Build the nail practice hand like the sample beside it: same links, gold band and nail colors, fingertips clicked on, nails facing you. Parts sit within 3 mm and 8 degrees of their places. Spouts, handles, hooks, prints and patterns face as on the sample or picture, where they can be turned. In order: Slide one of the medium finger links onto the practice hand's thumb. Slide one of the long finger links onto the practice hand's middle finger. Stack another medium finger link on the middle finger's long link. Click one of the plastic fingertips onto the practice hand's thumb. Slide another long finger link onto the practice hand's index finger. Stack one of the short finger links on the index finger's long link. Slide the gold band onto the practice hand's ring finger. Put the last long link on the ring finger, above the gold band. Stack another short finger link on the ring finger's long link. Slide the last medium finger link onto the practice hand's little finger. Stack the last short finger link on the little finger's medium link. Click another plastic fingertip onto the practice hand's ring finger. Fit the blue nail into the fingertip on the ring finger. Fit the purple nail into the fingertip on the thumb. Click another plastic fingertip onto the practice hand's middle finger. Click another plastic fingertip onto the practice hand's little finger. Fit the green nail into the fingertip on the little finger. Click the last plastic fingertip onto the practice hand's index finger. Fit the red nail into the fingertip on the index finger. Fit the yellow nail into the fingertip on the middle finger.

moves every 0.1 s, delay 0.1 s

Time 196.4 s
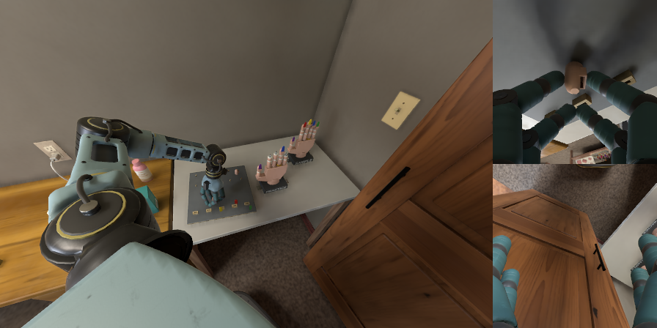C545 R588512269500600500423500563112t519434631i519566631m481566631r481434631e580495202 L459654347484595473586500449018t519517631i519483631m481494631r481509631e414560328 E539546

L501486499t500484493i500523490m500522487r500479488
L506477501500502500500t500476488i500534480m500533476r500469477
L513468503500504500500t500476487i500535478m500534474r500467475
L524461508500508500500t500477488r500468476
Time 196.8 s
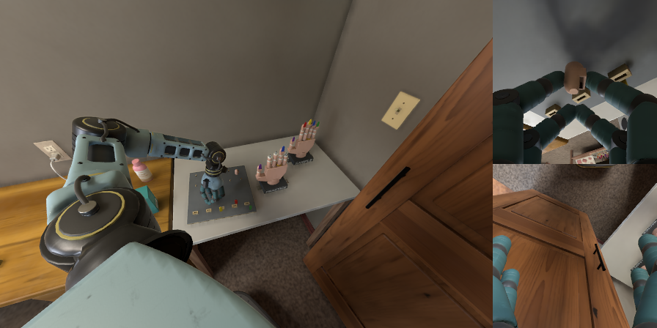C545 R588512269500600500423500563112t519434631i519566631m481566631r481434631e580495202 L460650347484595473586500449013t519514630i519485631m481496631r481506630e412559327 E539546

L534457512500512501500t500478489e520491515
L541457515500515501500i500535478e530489520
L544457517500516501500
L545457517500517500500
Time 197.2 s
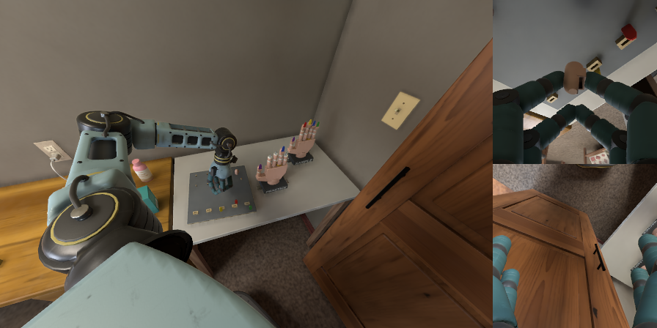C545 R588512269500600500423500563112t519434631i519566631m481566631r481434631e580495203 L470636351481595476579500438012t519514630i519485631m481496631r481505630e418556331 E539546

L546457517500517500500
L546457516500517500500
L545458517500516500500
L545458517500516500500
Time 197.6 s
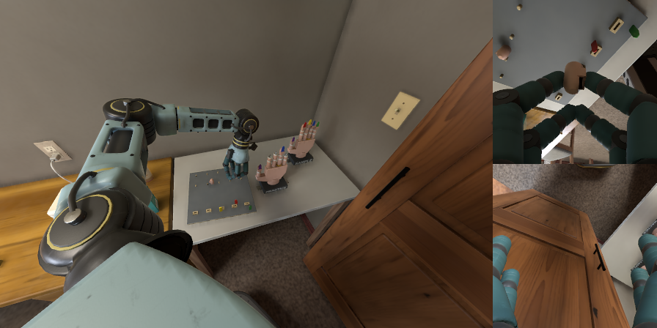C545 R588513269500600500423500563112t519434631i519566631m481566631r481434631e580495202 L486622358476595480564500424012t519514630i519485631m481496631r481505630e431552337 E539546

L546458517500517500500
L546458517501517500500
L546458517501517500500e553483501
L545462516501516500500e554483497
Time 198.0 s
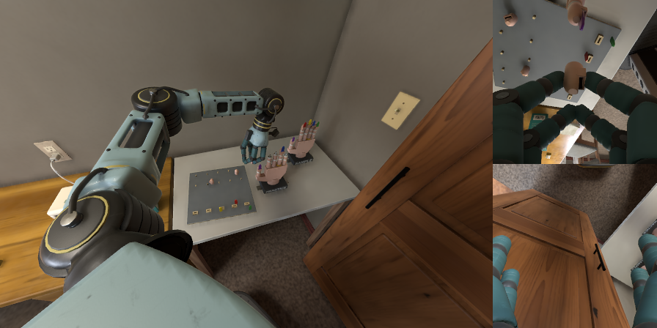C545 R588513269500600500423500563112t519434631i519566631m481566631r481434631e580495202 L501607365472595485548500412012t519514630i519485631m481496631r481505630e447548340 E539546

L543467516501514500500
L537477513501511500500
L530487511500508499500
L520499507
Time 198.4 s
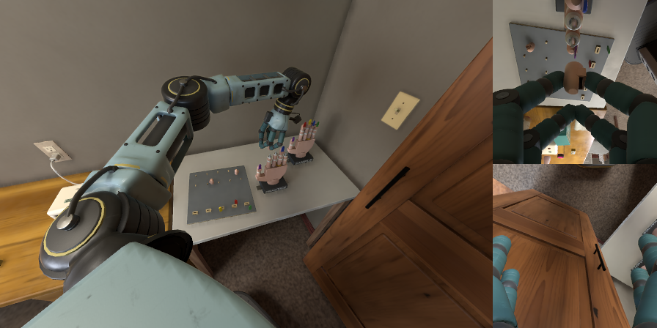C545 R588512269500600500423500563112t519434631i519566631m481566631r481434631e580495202 L516595371470595490532500405012t519514630i519485631m481496631r481505630e466543339 E539546

L511507504501502500500
L504508502
hold
hold
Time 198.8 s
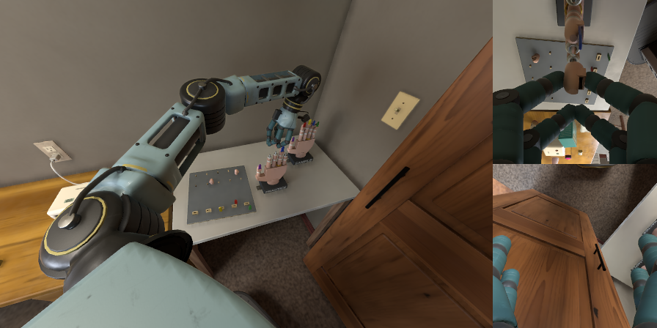C545 R588512269500600500423500563112t519434631i519566631m481566631r481434631e579495202 L522596373469595491528500404012t519514630i519485631m481496631r481505630e473543337 E539546

hold
hold
L499505498501498500500
L499511497502497500500
L499514497502496501500t500479490i500536477
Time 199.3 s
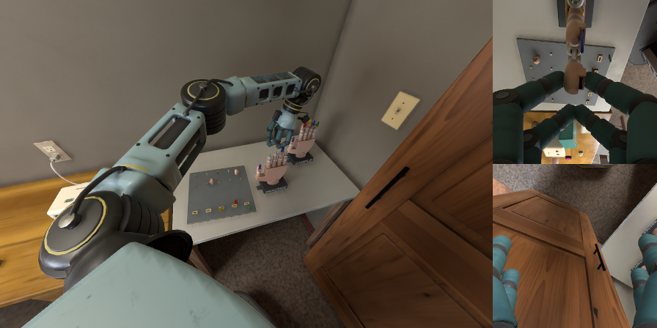C545 R588512269500600500423500563112t519434631i519566631m481566631r481434631e580495202 L522597373469595492529501404012t519514630i519485631m481496631r481505630e473544337 E539546

L499513498
L499512499
L499511499
L499510500
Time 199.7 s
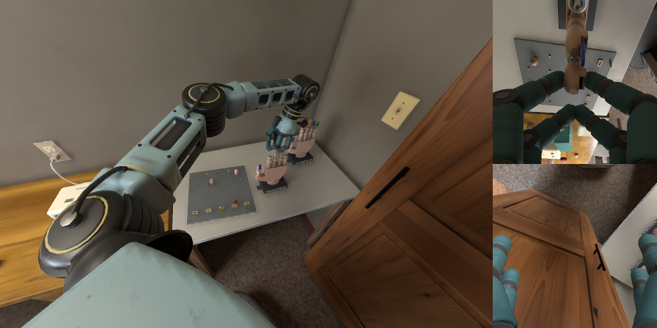C545 R588512269500600500423500563112t519434631i519566631m481566631r481434631e580495202 L522602373469595492532503405012t519514630i519486631m481496631r481505630e473546338 E539546

L499512501
L499513502
L499514502
Lt500477488i500534479
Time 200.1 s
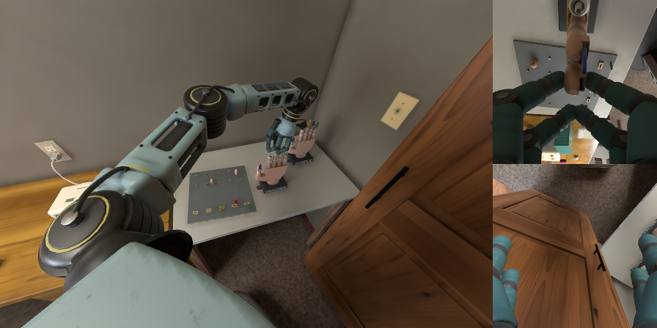C545 R588513269500600500423500563112t519434631i519566631m481566631r481434631e580495203 L523604374469595493532503405012t518514630i519486630m481496631r481505630e474547338 E539546

hold
hold
hold
hold
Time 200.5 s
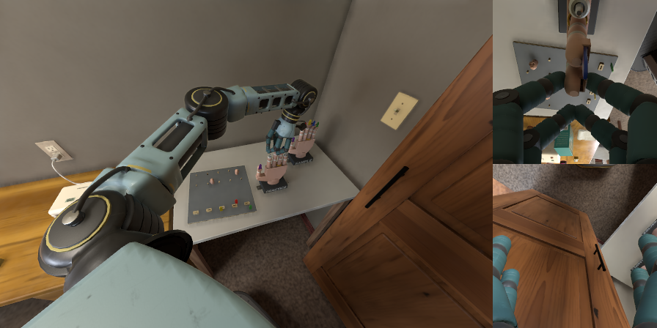C545 R588513269500600500423500563112t519434631i519566631m481566631r481434631e580495204 L523605374470595493532503405012t518514629i519486630m481496631r481505630e474548339 E539546

L499502499
L499497498
L499496497
hold
hold
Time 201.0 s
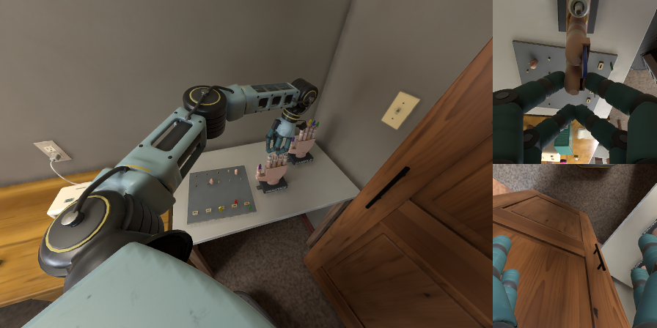C545 R588513269499600500423500563112t519434631i519566631m481566631r481434631e580495202 L522604373469595492532503405012t518514629i519486630m481496631r481505630e473547338 E539546

hold
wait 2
L500499498t500488495i500519491m500518489r500482490
Lt500501500i500501500m500501500r500501500
L500500498t500502500i500498500m500498500r500502500
